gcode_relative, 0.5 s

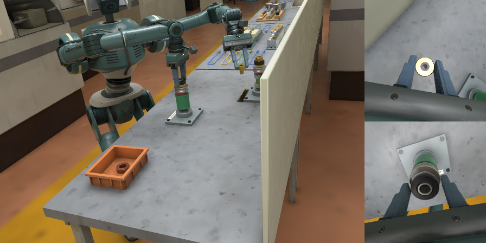R 447 88 171, -1 0 -100, 51 -86 -1, 54. L 617 269 221, 53 -30 -79, -50 -87 0, 31. Base. Camera 1579 -593 617, -78 46 -43, 55 83 -11

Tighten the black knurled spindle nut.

T1 G91 G1 X-0.6 Y-0.4 Z-0.9 A0.2 B-0.1 C53.8 S53.9
T2 G91 G1 X0.0 Y0.0 Z0.0 A0.0 B0.0 C0.0 S0.4
